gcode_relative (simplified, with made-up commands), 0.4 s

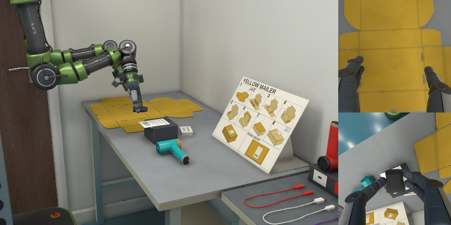R 468 -307 948, 17 -6 -98, 38 92 1, 36, tips 0 -26 145, 12 26 147, -12 27 147. L 566 59 912, 37 -4 -93, -19 -98 -3, 126, tips 0 75 145, 12 -74 147, -12 -74 147. Base. Camera -80 -1746 1429, 41 86 -31, 90 -43 0

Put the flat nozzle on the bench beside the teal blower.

T1 G91 G1 X-34.0 Y-70.2 Z-48.0 A-0.3 B0.3 C-4.5 S20.9
T1 M100 (index) 0.0 -0.9 -1.0
T2 G91 G1 X-0.1 Y-0.3 Z0.1
